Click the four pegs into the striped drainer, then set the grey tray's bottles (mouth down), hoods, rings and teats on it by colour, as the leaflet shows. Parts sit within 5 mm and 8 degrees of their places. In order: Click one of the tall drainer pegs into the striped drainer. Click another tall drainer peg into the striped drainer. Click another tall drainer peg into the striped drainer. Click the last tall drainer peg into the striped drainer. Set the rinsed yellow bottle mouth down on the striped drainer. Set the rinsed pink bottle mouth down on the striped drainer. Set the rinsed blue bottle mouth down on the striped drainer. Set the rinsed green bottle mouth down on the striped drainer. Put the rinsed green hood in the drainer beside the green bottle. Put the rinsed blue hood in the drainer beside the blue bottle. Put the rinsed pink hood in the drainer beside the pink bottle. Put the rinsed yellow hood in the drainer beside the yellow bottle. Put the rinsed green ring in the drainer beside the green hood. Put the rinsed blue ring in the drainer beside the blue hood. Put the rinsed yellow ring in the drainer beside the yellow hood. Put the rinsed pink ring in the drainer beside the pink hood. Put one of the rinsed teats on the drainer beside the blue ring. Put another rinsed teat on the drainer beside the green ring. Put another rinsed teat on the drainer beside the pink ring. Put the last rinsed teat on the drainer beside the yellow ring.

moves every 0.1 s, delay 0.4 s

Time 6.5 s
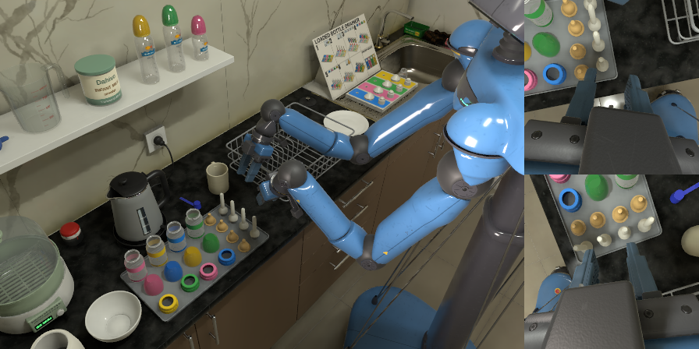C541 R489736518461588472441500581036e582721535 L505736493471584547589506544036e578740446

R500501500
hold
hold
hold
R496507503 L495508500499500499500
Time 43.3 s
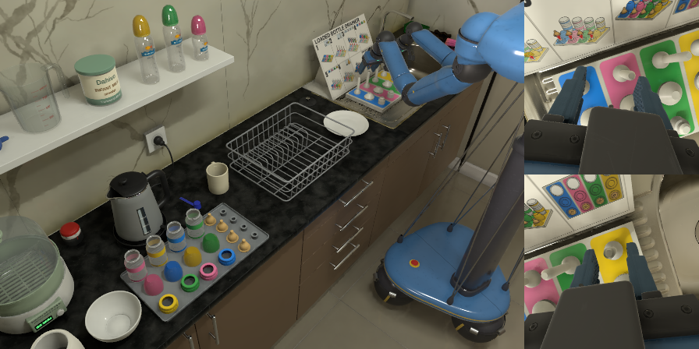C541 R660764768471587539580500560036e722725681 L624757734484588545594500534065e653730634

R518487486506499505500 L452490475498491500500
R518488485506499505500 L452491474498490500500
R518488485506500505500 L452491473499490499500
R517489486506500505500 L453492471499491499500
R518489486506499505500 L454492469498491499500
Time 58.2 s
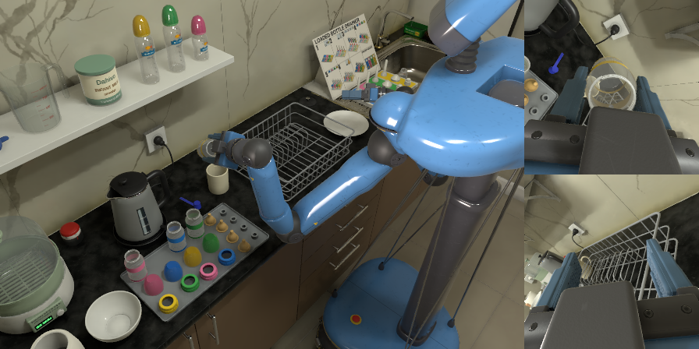C541 R581730634402508517518559579080e666777569 L467695508440544567526431567056e524746475

R494494490491495504500 L540514542504513492500
R494495490491495504500 L539516542504513490500
R495494490492495504500 L539517542503513489500
R495494490492496504500 L539518542503514488500
R495494490491496504500 L539518541503513486500
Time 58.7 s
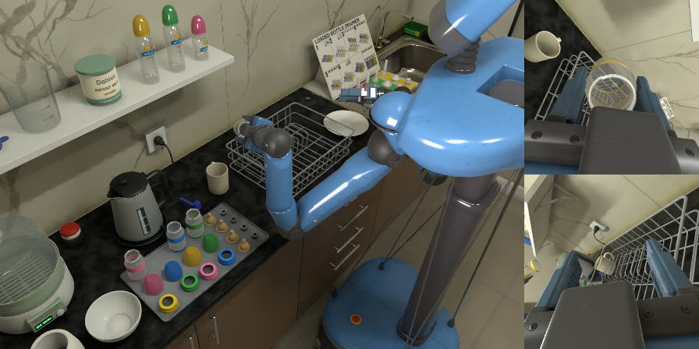C541 R578727628400503508507572569080e665777570 L491694529461539583535423553056e526750482

R495495490491495504500 L539517539503512485500
R495495490491495504500 L538516539503512485500
R495494491492495504500 L537516538504512484500
R495494490492495504500 L536515537504511484500
R496494490491496504500 L535515536503510484500
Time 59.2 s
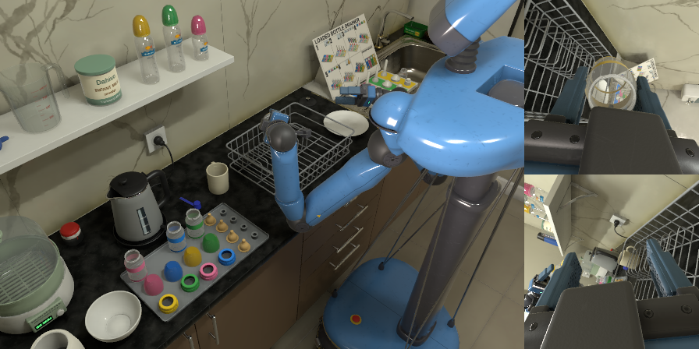C541 R575724623400496499496583556080e665777570 L512704552490539591529413540056e535759497

R496494490491496504500 L534514535503509483500
R495494491492495504500 L534513535504509483500
R495494492493496504500 L534512535504508483500
R496495492493496503500 L533511534504507483500
R497496494494497503500 L530508532504506483500
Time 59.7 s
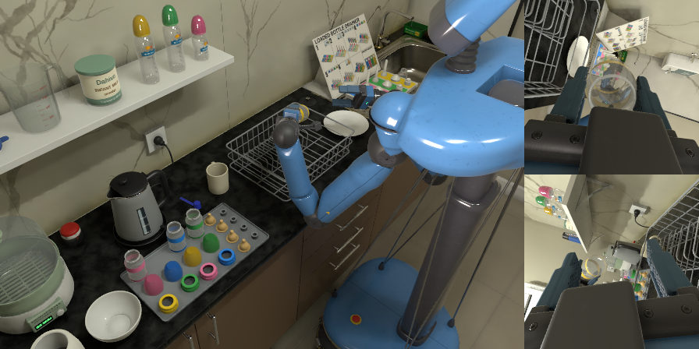C541 R572721617401487492485590540080e666777569 L532713573520532593509405531056e550767508

R498497495496498502500 L525504526503505486500
R499498496497498501500 L518501519502503490500
L509500510501501495500
hold
hold
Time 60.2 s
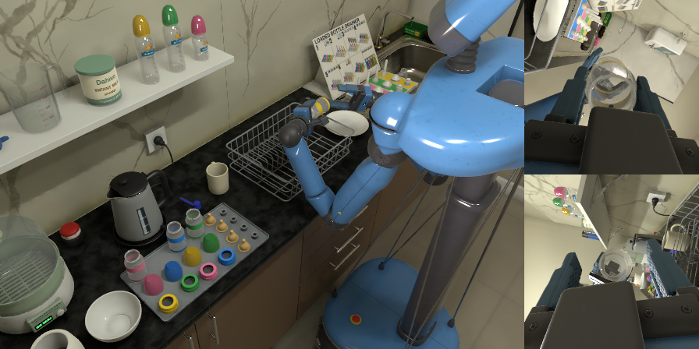C541 R570718613403479487477594526080e666777569 L550719591541516590483405525056e566772511

hold
hold
hold
hold
R499500499
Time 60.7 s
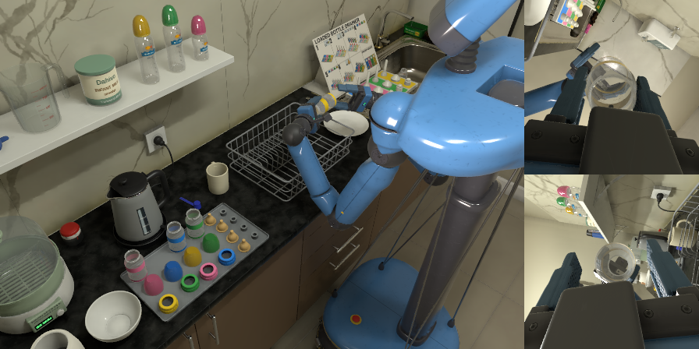C541 R569718612403478486475594523080e666777569 L555719596545511589475406524056e569773511

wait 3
R495500494
R489500488
R486499484500500501500
R486499484
R489500487
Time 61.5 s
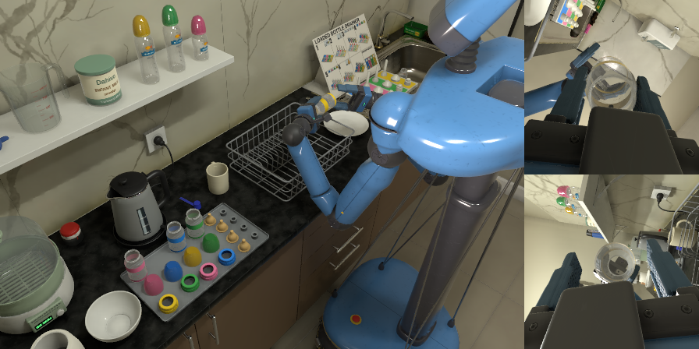C541 R569718612403478486475594523080e666777569 L555719596545511589475406524056e569773511

R493500492
R497500496
hold
hold
R500500500500500500464
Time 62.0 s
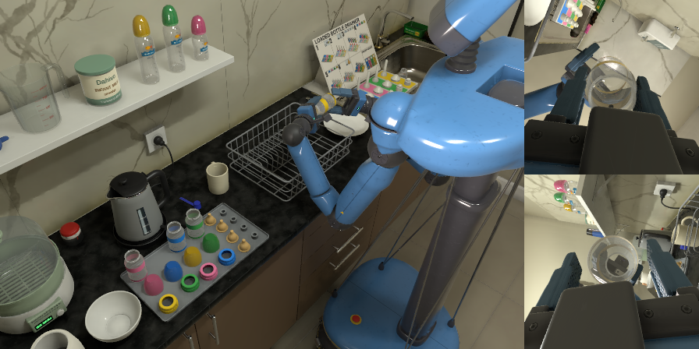C541 R562718605404477486475594523080e668777569 L555719596545511589475406524056e569773511

hold
hold
hold
hold
hold
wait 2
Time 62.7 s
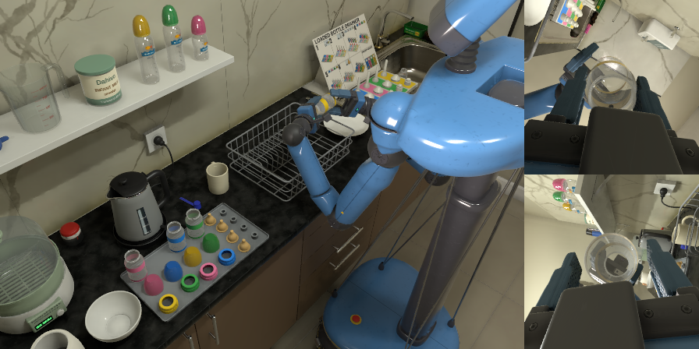C541 R561718604404477486475594523078e668777569 L555719596545511589475406524056e569773511

hold
hold
L500500500500500500524
hold
hold
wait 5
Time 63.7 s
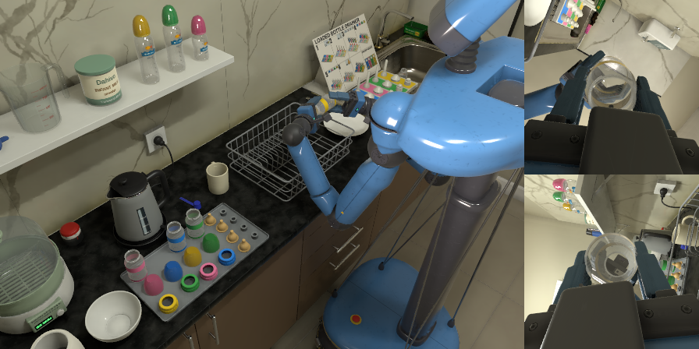C541 R561718604404477486474594523054e668777569 L555719596545511589475406524056e569773511

R504500504 L496499496
R509500510500500499500 L488500491
R515501518501501497500 L478500483500500499500
R520502528502504493500 L470500474
R522503536503505490500 L463501470500499501500
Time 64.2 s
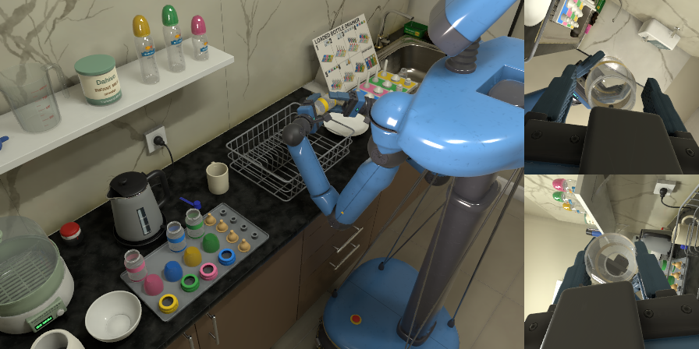C541 R562718604404477486475594523054e668777569 L555719596545511589475406524080e569773511

R522504541503506489500 L458503469499497504500
R523504544503506488500 L454505472499494506500
R523505545504507488500 L451506476498492508500
R523505545504507488500 L449508480497491510500
R523505545503507488500 L447510483496489511500
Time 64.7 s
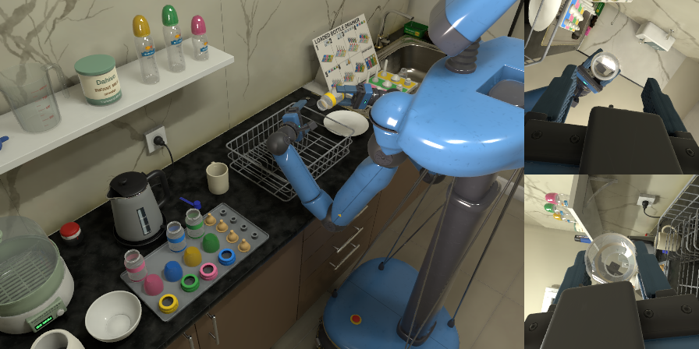C541 R572719618401489490487595528054e665777572 L539719584544511589476406524080e563772508

R523504545503506487500 L446511486495488512500
R523505545504506487500 L447512487494488513500
R524505545504507488500 L448512486493488514494
R525504544504507488500 L449512484493488514500
R525504544504507488500 L449511480492488513500
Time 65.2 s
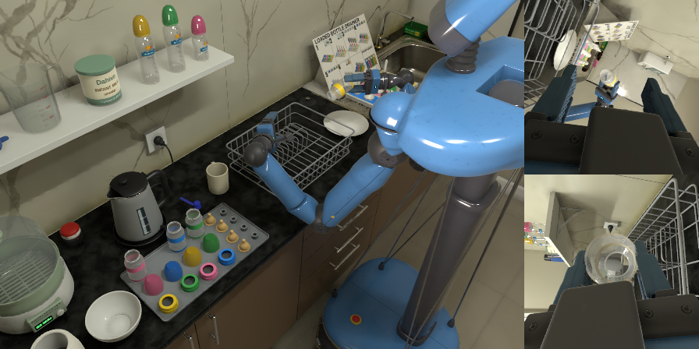C541 R584722642401511503512593534054e659776588 L512724572526521594488404525080e552768504

R524504544503506488500 L449511477490488513500
R524504544503506488500 L450511474489489513500
R525504545504507488500 L451510470489490512500
R525504545504507488500 L453510467488490511500
R525504544504507488500 L455510464487491511500
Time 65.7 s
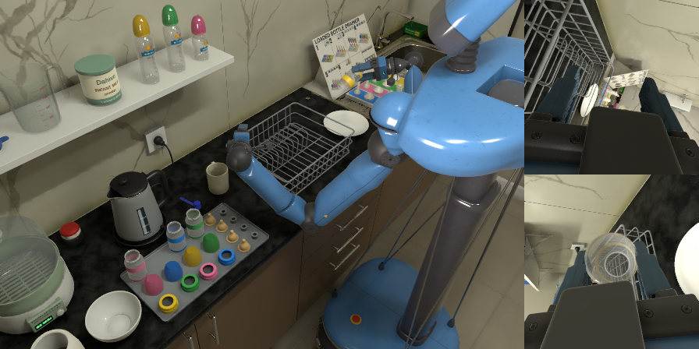C541 R598725667407533516536585537054e659770608 L484730563498537593505407537074e543764501

R526504544504507488500 L458508461486491511500
R526504544504507488500 L460508458486491510500
R526503544504507488500 L462507456486492509500
R525503544504507488500 L464506454485493508500
R525503544504507487500 L467506452484493507500
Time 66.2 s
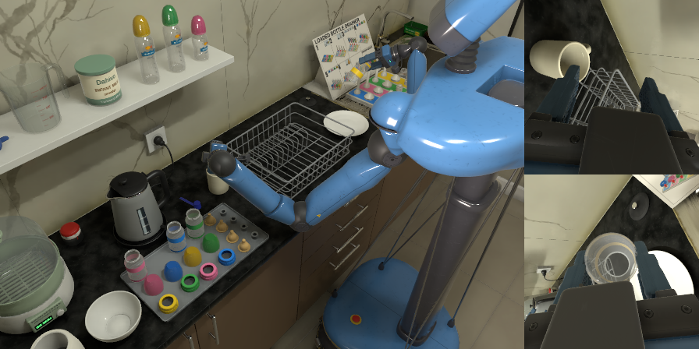C541 R612727691419551529559572537053e661761624 L458736545474553581516420558074e534758496

R526503544504507487500 L470505450484494506500
R526503544504506488500 L473504448483494505500
R526503544504506488500 L476502447483494504500
R527503544504507488500 L480501446483495504500
R526502544504507488500 L482501445483495503500
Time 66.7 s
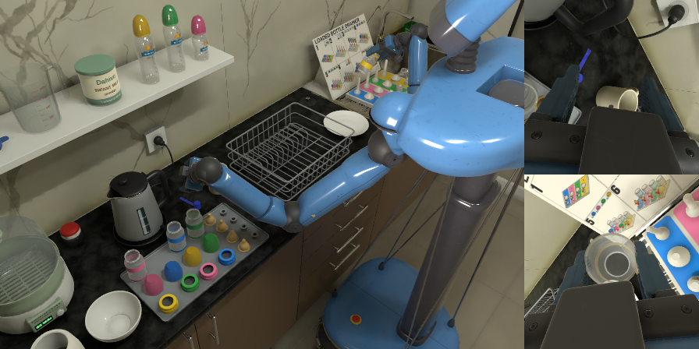C541 R626729716437566541578554533053e663751636 L439739520456567560517441579074e527752490

R526502544505507488500 L484501444483495501500
R526502544505507488500 L486501443483496500500
R526502544505507488500 L486504444484497500500
R526502544504507488500 L484510446484496499500
R525504542504506488500 L482519454486497498500
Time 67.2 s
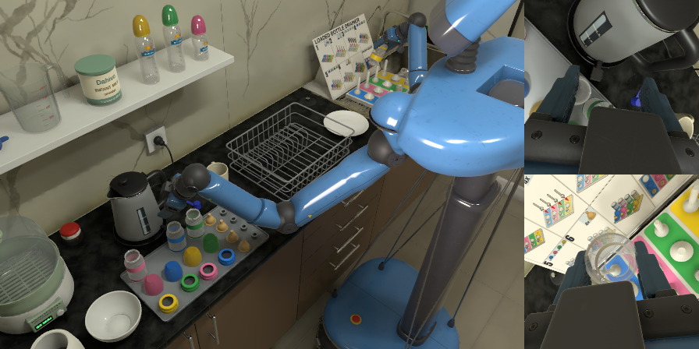C541 R640731740458575552591533526053e665739646 L427741491447578533512469594074e521745483

R523507538504506488500 L479529467489498498500
R518512530504505490500 L480531480493499499500
R510516518504504493500 L485527491
R504514508503502496500 L491517498
R500507502501501498500 L496507500
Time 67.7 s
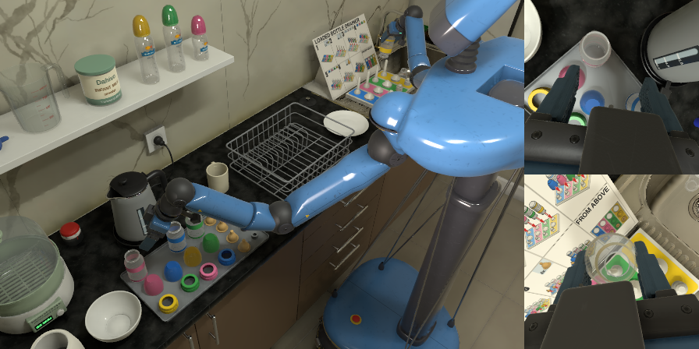C541 R654733761479578559598513517054e665724655 L419745465447585509507493600074e517737476

hold
hold
hold
R501508500 L497505501
R501517500 L494510501
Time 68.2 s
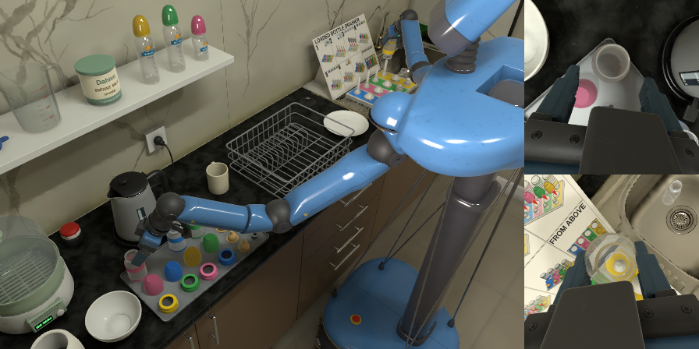C541 R659739770492577564599500512053e664720657 L412757460448585504506499600074e516735475

R501527500 L491514501
R500533500 L489518501
R500535500 L489519501
R500531500 L490516500
R500525499 L492511500
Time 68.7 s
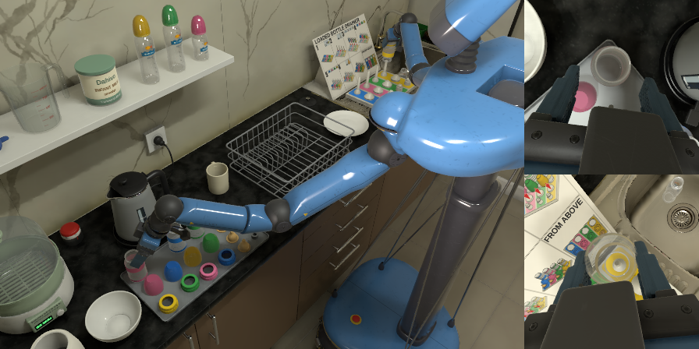C541 R659744770492577564599500512053e664721656 L411760460448585504506499600074e515735476

R500518499 L495509500
R500511499 L497506500
R500507500 L498503500
L499501500
L499500500
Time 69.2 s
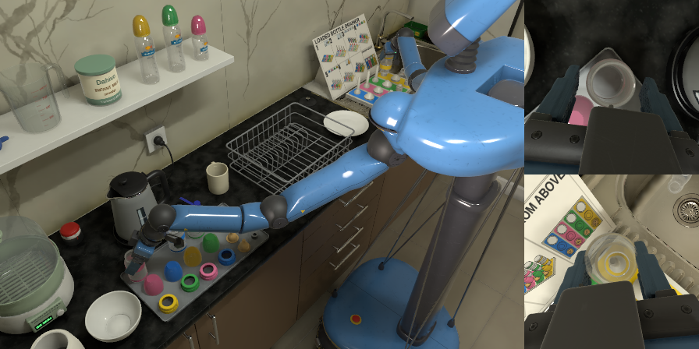C541 R659760770492577564599500512053e664727654 L405768460448585504506499600074e513731476

hold
R500499499500500500513 L500500500499499500470
hold
R500500500 L501500500500500500500
hold
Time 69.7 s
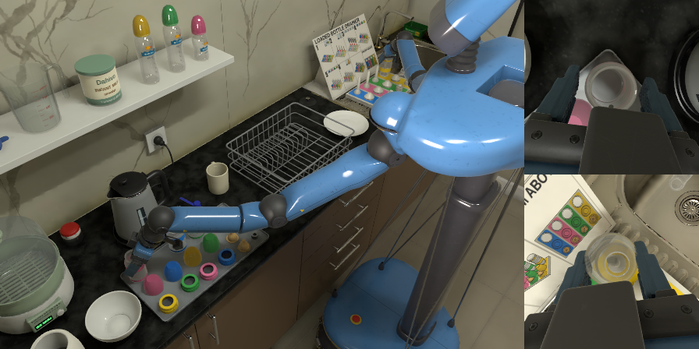C541 R659763770492577564599500512053e664728653 L404770460448585504506499600074e512730476

hold
hold
hold
hold
R501493495 L500488500
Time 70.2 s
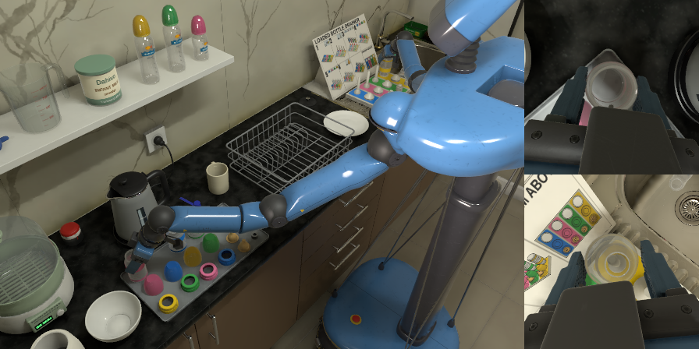C541 R659763770492577564599500512066e664728653 L405770460448585503506500600055e512730476

R500485490 L500476501
R494477483501499503500 L504464504503501501500
R484475476500499506500 L510457509506501501500
R471477474500498510500 L518457518509502501500
R460482476500496514500 L525461527511502502500
R454486478499495516500 L532469533512503502500
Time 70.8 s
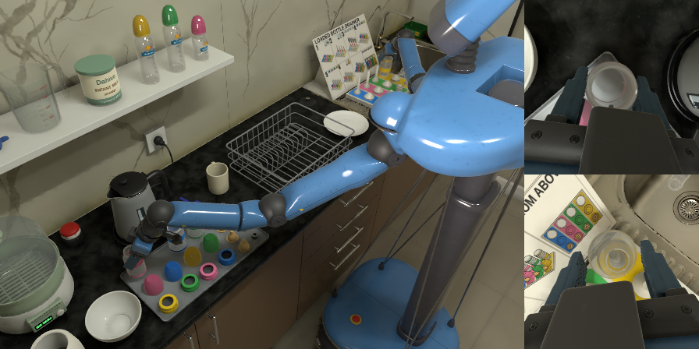C541 R659759767492576564599501512066e664730652 L405763461448585503506500600055e512729476

R451488478499495516514 L536476537513504501500
R451490477498494516500 L538481539513504501500
R452489477498493516500 L539485540512504501500
R453488475497493516500 L540488540512505501500
R454488472496493516500 L541488540512506501500
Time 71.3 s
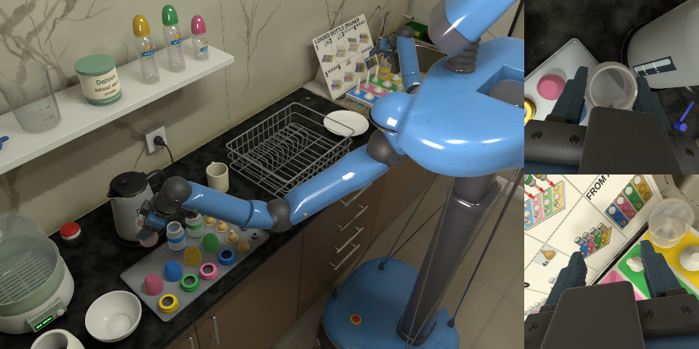C541 R640748754471572563596523518066e661740646 L417742474445581520510482598055e515735477

R456488470496492516500 L541489540512506500500
R457487468496491515500 L541489540512506499500
R460488466495491514500 L541490540511506499500
R462489463494491514500 L542492540510507499500
R464491460493491513500 L542493540510507498500
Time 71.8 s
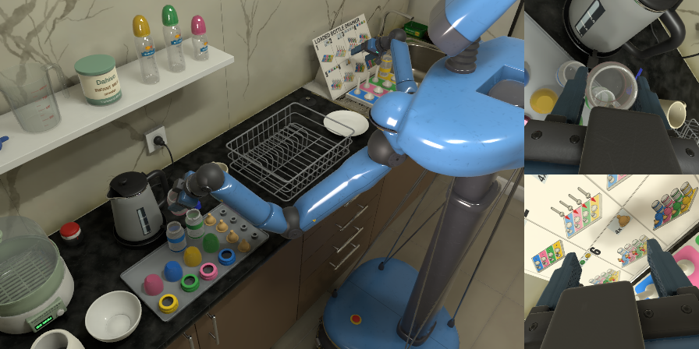C541 R614742740444563555582550526080e656746640 L439734495445572542518462591055e525748481

R466494457493491512500 L543494539511507497500
R469496455492490512500 L544496539511507496500
R472498454491489511500 L544499539510507495500
R475499452490489510500 L545500539509508494500
R478501451490490510500 L545502539509508494500
